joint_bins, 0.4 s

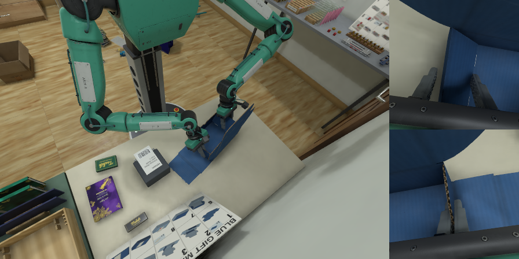R joints 22 23 -56 101 5 -70 49, 552 -68 821, 55 10 -83, 18 -98 0, 3. L joints 63 37 -105 111 36 -70 101, 495 135 850, 34 1 -94, 17 -98 5, 56. Torso joints 774. Base. Camera 749 -364 1613, -36 37 -86, 61 79 9

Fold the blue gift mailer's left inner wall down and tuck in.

128 128 129 128 129 128 128 0 128 121 123 125 122 116 136 130 128 128 128 128
